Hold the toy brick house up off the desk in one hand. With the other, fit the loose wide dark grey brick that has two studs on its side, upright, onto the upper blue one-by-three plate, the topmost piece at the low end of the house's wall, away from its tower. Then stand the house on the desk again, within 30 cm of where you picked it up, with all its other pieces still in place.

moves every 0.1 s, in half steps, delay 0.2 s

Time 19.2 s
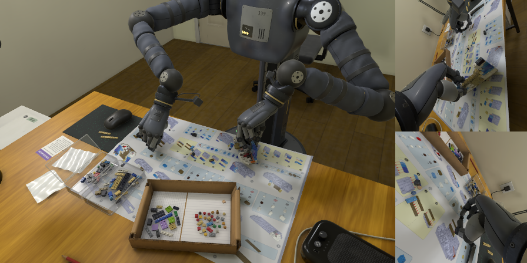C540 R455653413467594506468495405003t518532607i518559609m506544567r490541559l479540554e446583502 L530638394505597475598500519003t515462624i523445625m505443626r490457556l478458551e624624411

R503504500511500533500 L504502499500464500500
R503504500512500535500 L503504500500464500500
R503504500512500535500 L501506501500464500500
R503504500512500532500 L501508501499464499500
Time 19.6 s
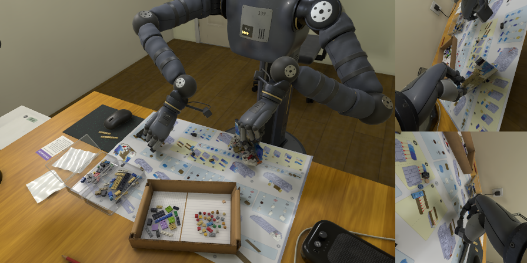C540 R455653413445582514470495405003t518532607i518559609m506544567r490541559l479540554e453582494 L532639393512597477589500546003t516462624i523445625m505443626r490457556l478458551e619628411

R503506500512500532500 L501510501499464499500t501478491
R501508499510500526500 L501512501500470500500
R501508499506500519500 L500514500500480500500
R501504501504500510500 L500514500500490500500
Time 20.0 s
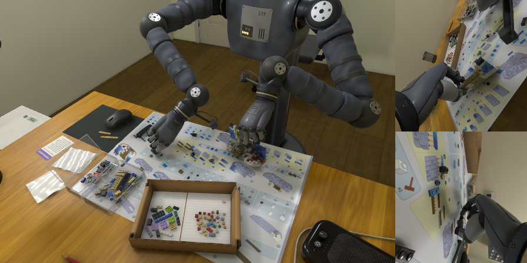C540 R454653413427565520471497404003t518532607i518559609m506544567r490541559l479540554e460583487 L532641394517597481574500568003t515462624i523445625m505443626r490457556l478458551e612631412

L500514500
R500500500
hold
L500500500500500500500
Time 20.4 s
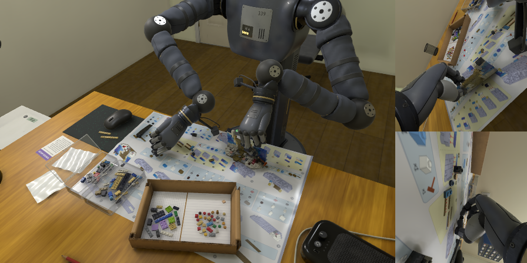C540 R454654413423560522471497404003t518532607i518559609m506544567r490541559l479540554e461583485 L532644393519597482569500572003t515462624i523445625m505443626r490457556l478458551e612632413

Lt500478491
Ri501497498 Lt500483494i499508497m500509496
Rt500501500i500499500 Lt500494498i500503499m500503499
Rt500499500i500501500 Lt500501500i500499500m500499500
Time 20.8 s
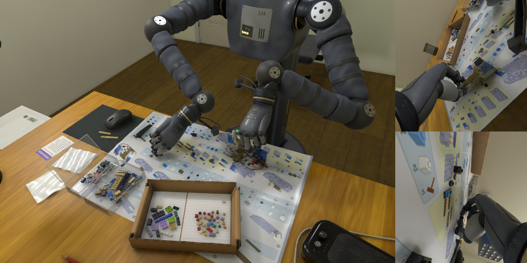C540 R454654413423560522471497404003t518532607i519559609m506544567r490541559l479540554e461583485 L532644393519597482569500573003t515463624i523445625m506443626r490457556l478458551e612632414

Rt500497501i499502500 Lt500502500i500497500m500498500
Rt500496500i499504500 Lt500503500i500496500m500497500
Rt500495500i500505500 Lt500503500i500495500m500496500
Rt500493501i500507500m500500503r500500502l500500502 Lt500511499i500488500m500489499r500500503l500501504
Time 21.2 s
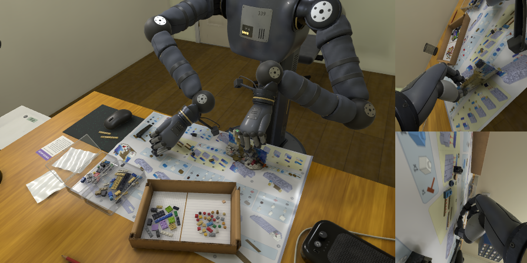C540 R454654413423560522471497404008t518529607i518562609m506544567r490541559l479540554e461583485 L532644393519597482569500572010t515466625i524441625m506440626r490457556l478458551e612632414

Rt500497499i500505499m500500505r500499504 Lt500510500r500501503l500501503
Rt500500499i499503499m500500506 Lr500502507l501502506
Rr500500504l500500502 Lm501498500r500501503l500501503
Rm500500503r500500502
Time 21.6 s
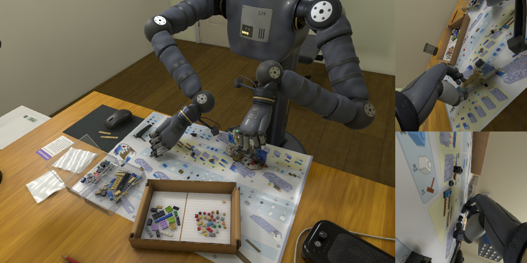C540 R454654413423560522471497404015t517525607i518567608m506543571r490540563l479540556e461583485 L532644393519597482569500572029t515475624i524431625m506430625r490458559l478460554e612632413

Rr500500502l500500502 Lr500500502l500500502
Rr500500502l500500502
hold
R500500500499500499500 L500496500r500500502l501500502
R499498501495500488500l500499501 L504474496505500506500r500500502
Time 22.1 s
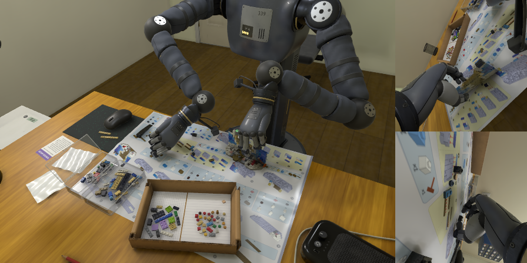C540 R454654413423560522471497404013t518527606i517567608m506543574r490540566l478540558e461583485 L532644393519597482569500572031t515476625i524430625m507430625r490459563l478460558e612632413

R499496501490498477500 L510452491512500513500
R497492503488498471500 L515456487519500518500r500501501
R497494503486498469500l501500500 L516472485524500524500r500501501
R497494500486500469500 L518484484527500527500
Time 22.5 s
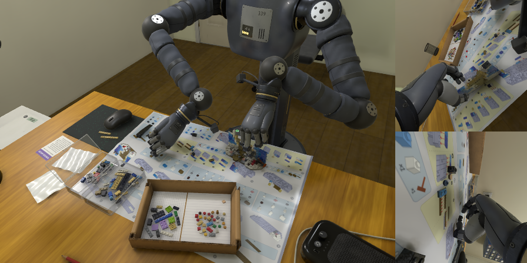C540 R454653413432571517471495404013t518527606i517567608m506543574r490540566l478539560e456582490 L534637392510599490569500572031t515476625i524430625m507430625r490459565l479461559e614631412

R499494501486500469500 L518488484527500527500
R497496503486498469500 L519492483525498526500
R497498503486498472500 L518496484524498527500
R496498501486498472500 L518498481524500527500
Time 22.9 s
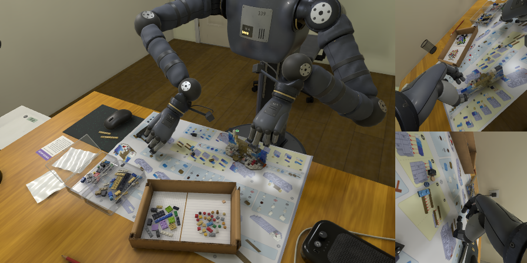C540 R454653413448585510470492405013t518527606i517567608m506543574r490540566l479539560e449581498 L536634390493599507569499572031t515476625i524430625m507430625r490460566l479461559e623632416

R499500501486498469500 L518500481524500527500
R499500501486498469500 L519504483527500527500
R497502503488498471500 L518508484527500527500
R497502500493500483500 L516510485525500526500
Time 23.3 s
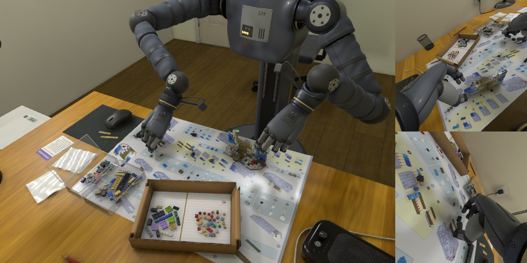C540 R455653413467594500470489405013t518527606i517567608m506543574r490540566l479539560e444583506 L540634386473593525569500573031t515476625i524430625m507430625r490460566l479461559e629635423

R500500500 L515512487525500526500
L515516487525500528500
R500500500 L512518489525500528500
L507518493525500526500
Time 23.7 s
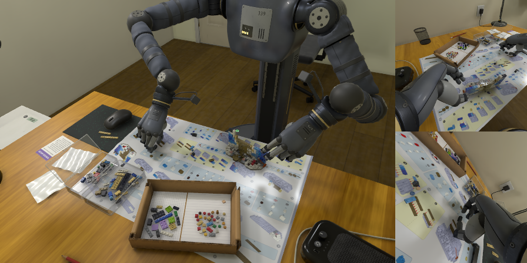C540 R455654413477597495469488406013t518527606i517567608m506543574r490540566l479539560e442584509 L543636384454577544569500573031t515476625i524430625m507430625r490460566l479461559e630640429

L505518493524500524500
L503512497513500515500
hold
L500500500500500500500
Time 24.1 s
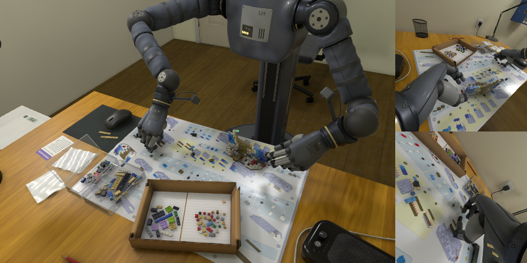C540 R455654413477597495469488406013t518527606i517567608m506543574r490540566l479539560e442584509 L544639383442560555569500573031t515476625i524430625m507430625r490460566l479461559e628644434

L500500500
L499502501t500496500i500504500m500504500
L490512509t500495499i500502500m500502500
L479522516500502500500t501488497i500505499m500505498r500499498l500500498
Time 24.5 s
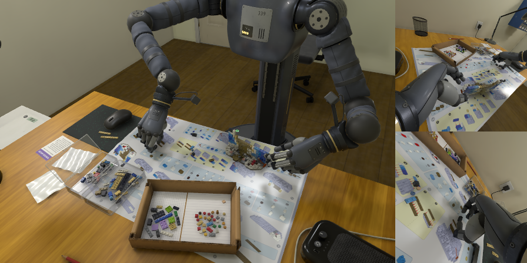C540 R455654413477597495469488406013t518527606i517567608m506543574r490540566l479539560e442584509 L543639383442560555569500573027t515475625i524432625m507432625r490460566l479461559e628644434

L479522516500504500500t500497500i500501500m500501500r499500500l500501500
L484518512t501492498i500505499m500504499r500500498l500500499
L488514511500502500500t500502501i500500501m500500501r500500501l500500501
L491512511t500504501
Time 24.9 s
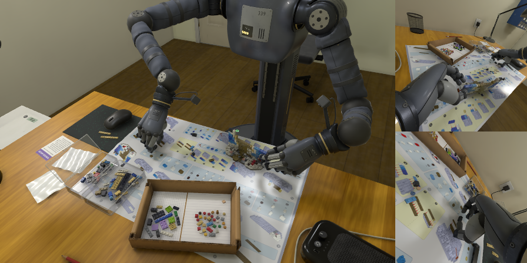C540 R455654413477597495469488406013t518527606i517567608m506543574r490540566l479539560e442584509 L539643386443560556570500571016t516467623i524436625m507435624r490460565l479461559e626646436

hold
hold
L500500500
hold
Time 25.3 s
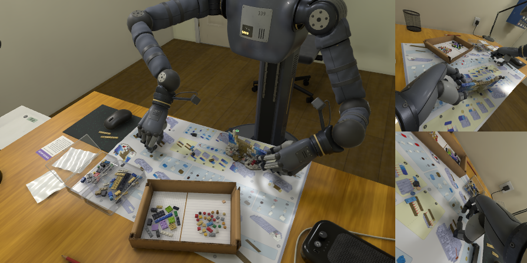C540 R455654413477597495469488406013t518527606i517567608m506543574r490540566l479539560e442584509 L538645387443560556571500571022t515472624i524434626m507435625r490460566l479461559e625647437

hold
R497500503500506500500
R494502502500510500500
R496502501500508500500
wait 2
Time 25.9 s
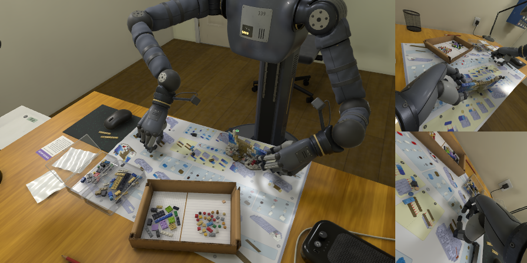C540 R454654413477597497464488407013t518527606i517567608m506543574r490540566l479539560e442585509 L538645387443560556571500571022t515472624i524434626m507435625r490460566l479461559e625647437

Rt500505500i501495500 Lt500495500i500507499m500505500
hold
Ri501495500 Lt500495500i500506500m500505500
Ri500495500 Lt500495500i500504500m500505500
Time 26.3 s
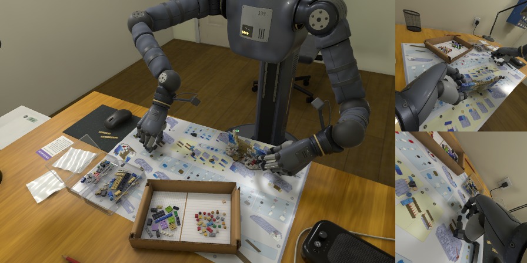C540 R454654413477597497464488407007t518531606i518563608m506543574r490540566l479539560e442585508 L538645387443560556571500571013t515468624i524440625m507439625r490460566l479461559e625647437

Rt500501500i500495500 Li500504500m500505500
Rt500501500i500495500 Lt500496500i500505500m500505500
Rt500503500i501495500 Lt500495500i500505500m500505500
Rt500500499i500499499 Lt500499500i500501500m500501500
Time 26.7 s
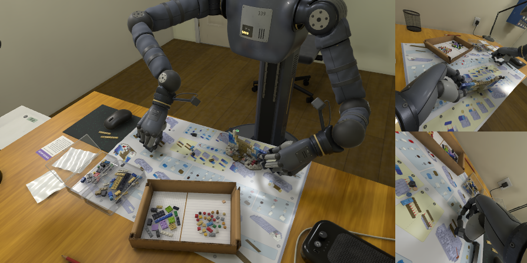C540 R454654413477597497464488407004t518532606i518559608m506543574r490540566l479539560e442585508 L538645387443560556571500571006t515465625i524444626m507443625r490460566l479461559e625647437

Rt501502498i501497497m500500499r500500498l500500499 Lt500490497i499504498m499504498r500500499l500500499
Rt501504497i501496496m500500497r500500497l500500497 Lt501481492i498507496m499507495r500500497l500500497
Rt500504498i501496498 Lt502476490i497511495m499510494l501500497
Rt500504498i501495498m500500497r500500497 Lt502478491r500500497
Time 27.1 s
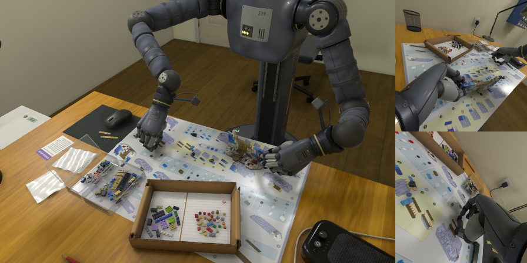C540 R454654413477597497464488407004t518532606i519559608m507543572r490540564l479539558e442585508 L538645387443560556571500571003t515462624i524445625m506445625r490460564l478461558e625647437

Ri501494498m500500497r500500497l501501498 Li498512496m499511495r500500497l501499498
Rm500500497l501501498 Ll501499498
Rm500500497r500500497l501501498 Lt503478491r500500497l500500498
Rm500500497r500500497l500500498 Lr500500497l500500498
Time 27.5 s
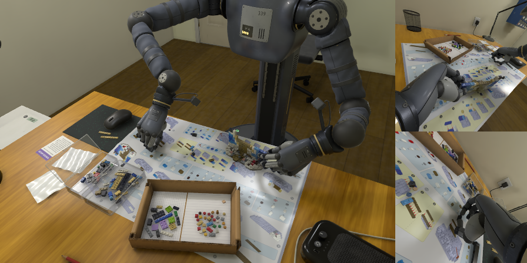C540 R454654413477597497464488407003t518533606i519559608m507543569r490540561l479540555e442585509 L538645387443560556571500571002t515462624i524445625m506445625r490460561l479460555e625647437

hold
Rm500500497r500501497l500500498 Lr500499497l500499498
hold
hold
R500498500t499503498m500501498r499501499l500501499 L500496500i497511495r499499499l500499499
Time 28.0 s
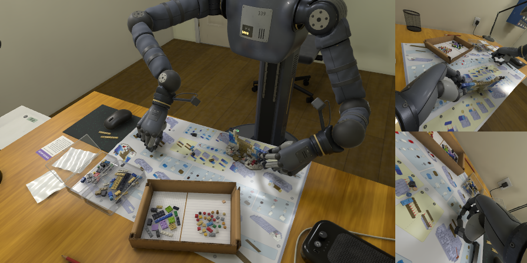C540 R454654413477597497464488407003t518533606i519559608m507544565r491541558l479540553e442585509 L538645387443560556571500571002t515462624i524445625m506445625r490459557l479459552e625647437

R500494500 L500492500
R500486500 L499488501
R501482501m500501499r500501499l500501499 L496484501r500498499
R503476500 L493480501500502500500e488498489
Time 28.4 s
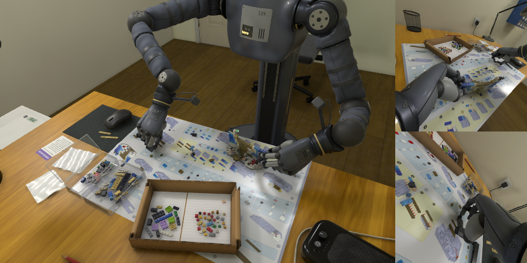C540 R454653413477597497464488407004t518533607i519559609m507544563r490541557l478541552e442584509 L538643387443560556571500571002t515462624i524445625m506445625r490458556l478458551e625647437

R504468499 L489476502500506500500
R507456496500496500500 L480474502500508500500
R514446495501488499500 L470472503500512500500
R522438491501482499500 L461474505500516500500
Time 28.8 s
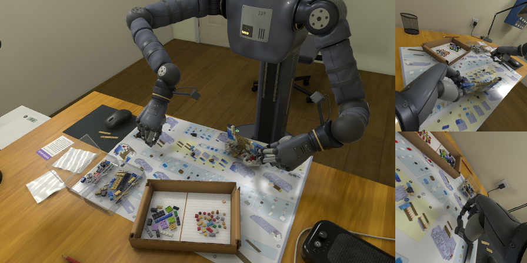C540 R455644413477597496466488407004t518533607i519559609m507545562r490542556l478542551e442580509 L535638388446560559574500568002t515462624i524445625m506445625r490457556l478458551e623646433

R529436490501478499500 L453476507500516500500
R535438488501476499500 L449480508500516500500
R541440485501476499500 L446486508501514501500
R546446483501476499500 L446490508501514501500
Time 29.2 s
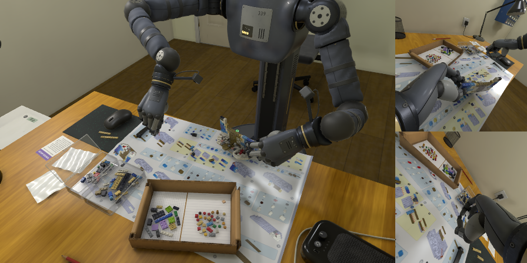C540 R461633411478597494479490403004t518533607i519559609m507545562r490542556l478542551e442572510 L526634389453560564581500559002t515462624i524445625m506445625r490457556l478458551e615643425

R548450482501476499500 L446490508500514500500
R549456480501474499500 L447492510499514501500
R551462482501474499500 L446494511499514501500
R549468480500476500500 L448496511500514500500
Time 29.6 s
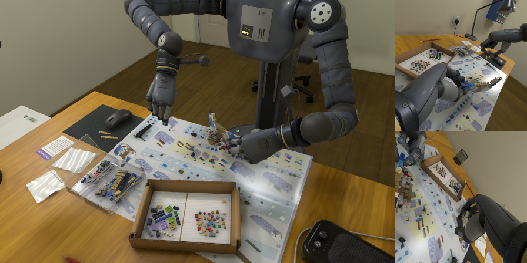C540 R471622407480598492498491400004t518533607i519559609m507545562r490542556l478542551e444567507 L515632391460560569587500550002t515462624i524445625m506445625r490457556l478458551e604640420

R546474480500476500500 L455496510500514500500
R545482481501474499500 L463498509500512500500
R541488483501474499500 L468498509500512500500
R534496484501474499500 L474498510500512500500
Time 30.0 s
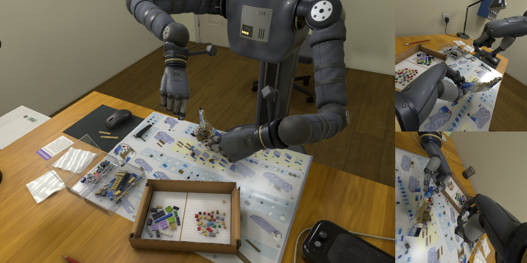C540 R481616402482598489516492402004t518533607i519559609m507545562r490542556l478542551e447564502 L505631393468560573591500541002t515462624i524445625m506445625r490457556l478458551e595638417

R525502486501476499500 L478496509500512500500
R518504490499482499500 L484496506500510500500
R507504496499490499500
hold
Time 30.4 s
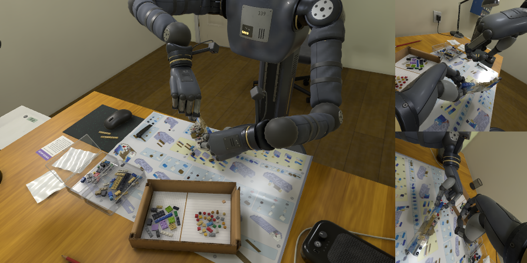C540 R488616399485598486534492406004t518533607i519559609m507545562r490542556l478542551e449566499 L501631395475560576595500532002t515462624i524445625m506445625r490457556l478458551e589635415

hold
hold
R522502507499500499500
R545506511499500496500
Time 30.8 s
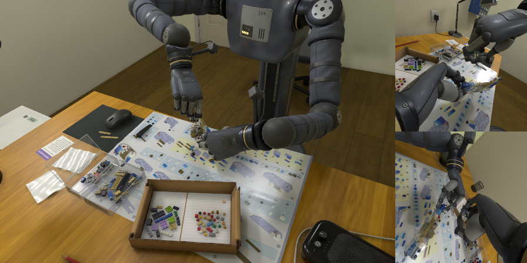C540 R488616399486598486534492406004t518533607i519559609m507545562r490542556l478542551e449567499 L501631395475560576595500532002t515462624i524445625m506445625r490457556l478458551e589635415

R551516506498500494500
R540526497496502493500 Li497512495
R526530490
R513526488499500499500
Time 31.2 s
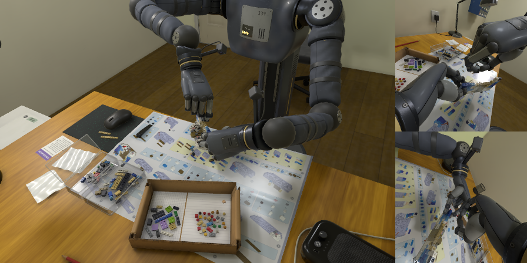C540 R497620400490598485533489406004t518533607i519559609m507545562r490542556l478542551e450568498 L501631395475560576595500532002t515462624i524445625m506445625r490457556l478458551e589635415

R508518491
R505514493
hold
hold
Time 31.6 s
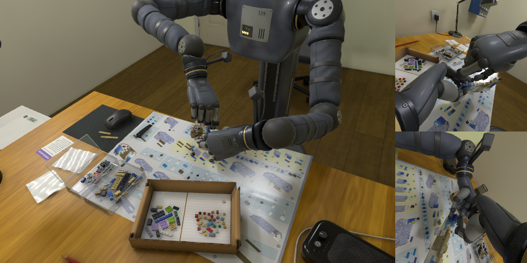C540 R499624398490598484533488406004t518533607i519559609m507545562r490542556l478542551e452571495 L501631395475560576595500532002t515462624i524445625m506445625r490457556l478458551e589635415

hold
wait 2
R500504500497500500500
R501508501497498500500
R501510501
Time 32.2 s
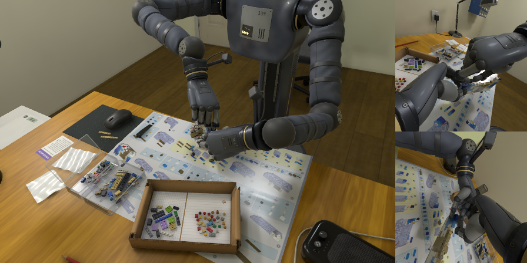C540 R499625397490598483533487407004t518533607i519559609m507545562r490542556l478542551e452572495 L501631395475560576595500532002t515462624i524445625m506445625r490457556l478458551e589635415

R500506500
R500506500
R500506500
R500508500
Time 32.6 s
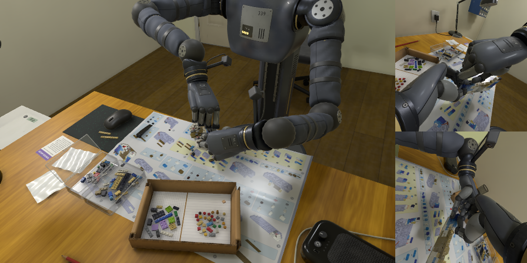C540 R499626398490598483534487407004t518533607i519559608m507545562r490542556l478542551e451573495 L501631395475560576595500532002t515463624i524445625m506445625r490457556l478458551e589635415

R500508500
hold
hold
hold
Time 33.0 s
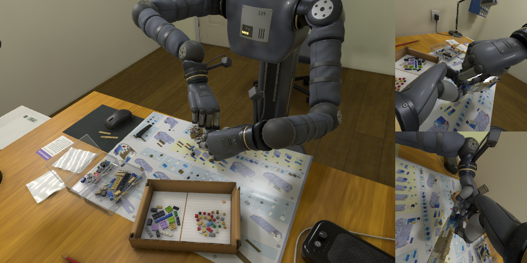C540 R499627397490598482534487407004t518533606i519559608m507545562r490542556l478542551e451573495 L501631395475560576595500532002t515463624i524445625m506445625r490457556l478458551e589635415

R500508500
R500512500
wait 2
R501502501
R501498501
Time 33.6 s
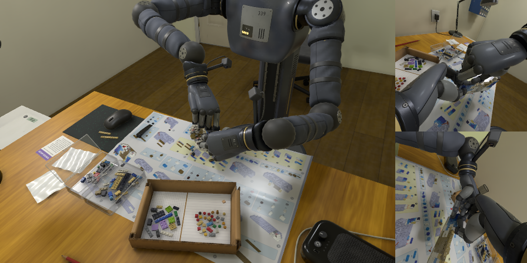C540 R499627397490598482534486407004t518533606i519559608m507545562r490542556l478542551e451573495 L501631395475560576595499532002t515463624i524445625m506445625r490457556l478458551e589635415

hold
hold
hold
Rt500502499i500497498
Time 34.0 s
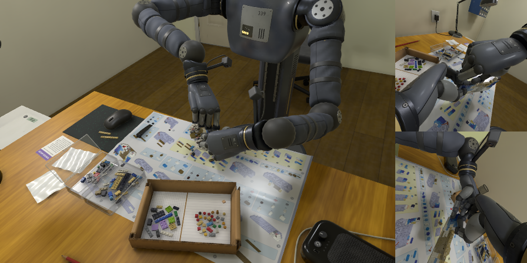C540 R499627397490598483534487407004t518533606i519559608m507545562r490542556l478542551e451573495 L501631395475560576595500532002t515463624i524445625m506445625r490457556l478458551e589635415

Rt499500500i500499500
Rt500498500i500502500
Rt500497500i500503500 Lt504478491i497513495m500509496
Rt500496501i500504500
Rt500497500
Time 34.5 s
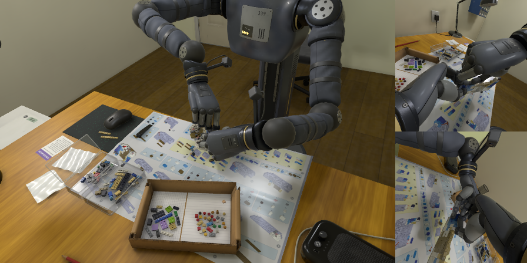C540 R499627397490598483534487407007t518531606i518561608m507545562r490542556l478542551e452573495 L501631395475560576595500532002t515463624i523445625m506445625r490457556l478458551e589635415

Rt500499500i499503500m500499503r500499502l500499502
Rt500501500m500498507r500499504
R499498501t500501500i499501500m500499508l501498506
Rm500499507r500499506l500499503
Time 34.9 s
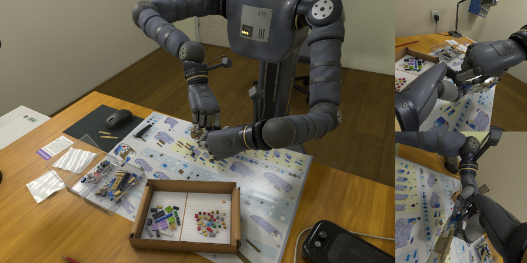C540 R499627397490598483534487407010t518529607i518564608m507544565r490541558l478541552e452573495 L501631395475560576595500532002t515463624i523445626m507445625r490457556l478458551e589635415

R500496500m500500505r500499505l501498504
R500494500r500499504l501498503
R500486503m500500502l501499503
R498478504r500500502
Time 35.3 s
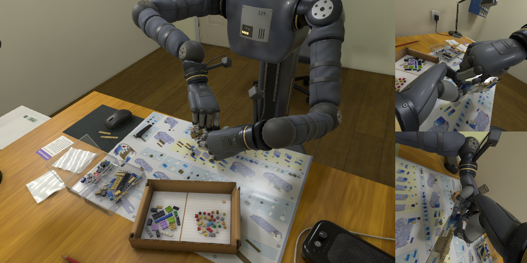C540 R499626398490598483534487407009t518529607i517565608m507543573r490540564l479539558e452573495 L501631395475560576595500532002t515463624i523445626m507445625r490457556l478458551e589635415

R498466510
R495456518l500500501
R493460519
R497478511
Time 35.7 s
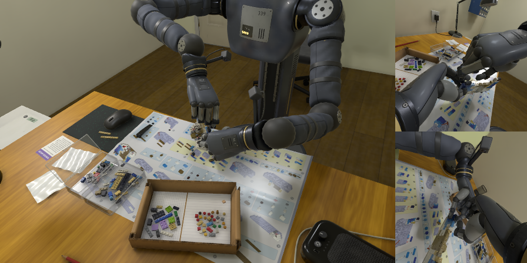C540 R498620400490598483534487407009t518529607i517565608m507543574r490540566l479539559e450569497 L501631395475560576595500532002t515463624i523445626m507445625r490457556l478458551e589635415

hold
hold
hold
hold
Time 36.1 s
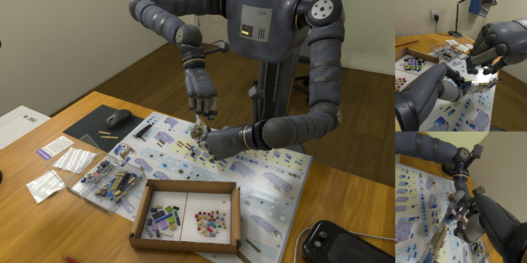C540 R498617401490598483534487407009t518529607i517565608m507543574r490540566l479539560e449568499 L501631395475560576595500532002t515463624i523445626m507445625r490457556l478458551e589635415

R494486505t499492500i499508499 L524500497503488503500
R488474511t498484504i498516503 L553502493504476504500
R483470517t497485505i498516505 L581506489504472504500
R477474523t498489504 L598508487505472503500
R473480524 L603518486505474503500
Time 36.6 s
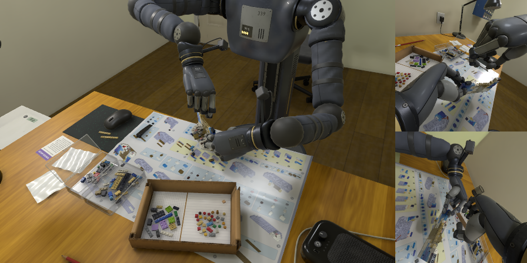C540 R496613403490598483534487407029t516516610i516578611m507543574r490540566l479539560e448566501 L510631394463558572589501545002t515463624i523445626m507445625r490457556l478458551e600640420

R470486524 L598526487504476504500e582526553
R472488525 L580532490504480504500e561524553
R470488527 L558534493504484502500
R470490527 L536532495503492500500
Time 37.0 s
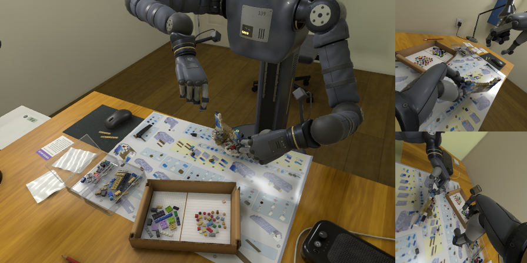C540 R490610408490598483534487407035t515512611i515582613m507543574r490540566l479539560e444565508 L530636391448555566579502561002t515463624i523445626m507445625r490457556l478458551e618646431

R470492527 L520530496
R470494527 L510524496
R470494524 L506518500
R482496516 L501512501
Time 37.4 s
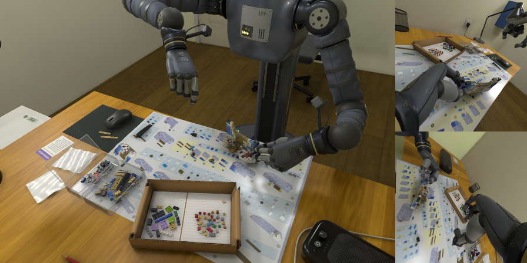C540 R483608414490598483534487407035t515512611i515582613m507543574r490540566l479539560e440564515 L536643390446554565577501564002t515463624i523445626m507445625r490457556l478458551e622647435

L500508500
L500506500
hold
hold
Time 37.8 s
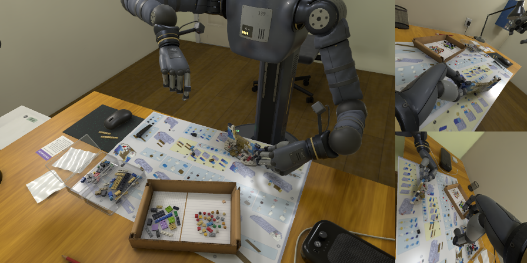C540 R481607416491598483534487407035t515512611i515582613m507543574r490540566l479539560e439565517 L536645390446554565577501564002t515463624i523445626m507445625r490457556l478458551e622648436

hold
Lt501489496i499507497m499505498
Lt501500500i500501500m500501500
Lt500501500i500498500m500498500
Lt500502500i500497500m500497500
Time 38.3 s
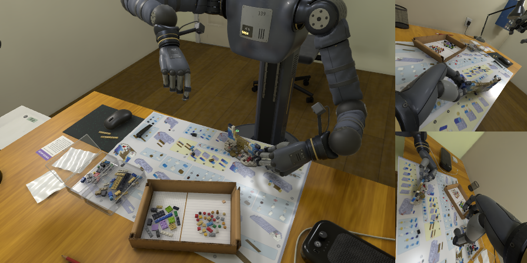C540 R481607416490598483534487407035t515512611i515582613m507543574r490540566l479539560e439565517 L536645390446554565577501563003t515463624i523445626m507445625r490457556l478458551e622648436

Lt500503500i500496500m500496500
Lt500507500i500492500m500492500r500501502l500501501
Lt500512500i500487500m500487500r500504504l500500503
Lt500510500r500501505l500501504
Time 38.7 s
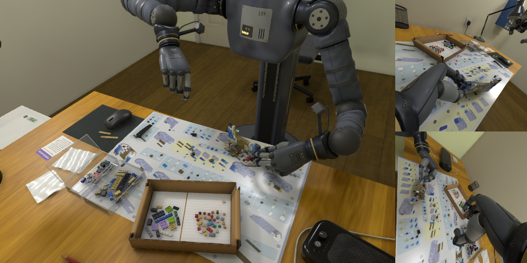C540 R481607416490598483534487407035t515512611i515582613m507543574r490540566l479539560e439565517 L536645390446554565577501563010t515467625i523442626m507442625r490457556l478458551e622648436

Lt500506500r500501503
Lr500499505l501503504
Li501499500l501502503
Ll501501503
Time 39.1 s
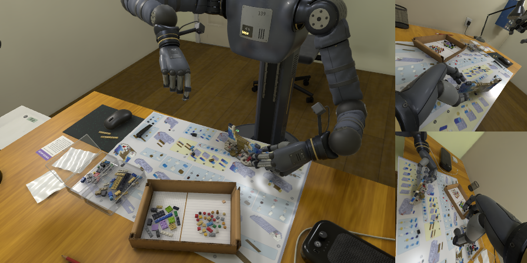C540 R481607416490598483534487407035t515512611i515582613m507543574r490540566l479539560e439565517 L536645390446554565577501563032t515477625i523430626m507430625r490459561l478459555e622648436

Lr500500502
Ll500500502
Lr500501501
Lr500501501
L504492496
L512482487
